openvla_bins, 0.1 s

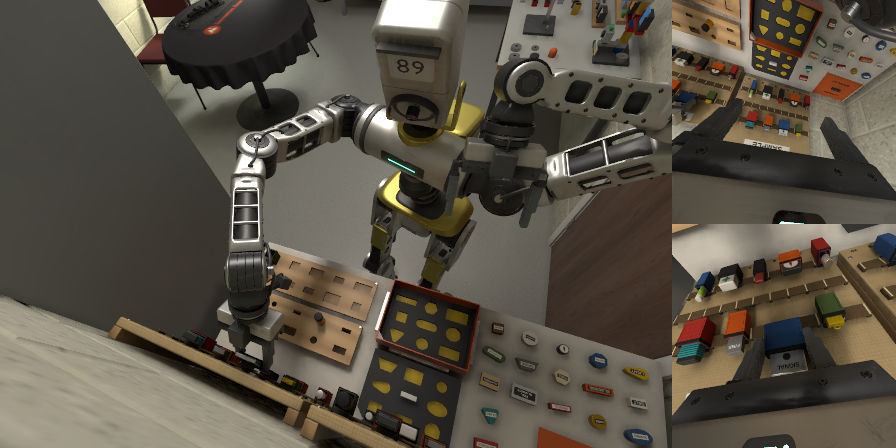R -159 257 645, -7 86 50, 92 25 -30, 52. L 257 -18 569, -4 89 45, 95 17 -26, 110. Base. Camera 969, -13 -53 -84

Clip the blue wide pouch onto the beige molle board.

127 130 128 128 128 128 107 128 128 128 128 128 128 255 128 128 128
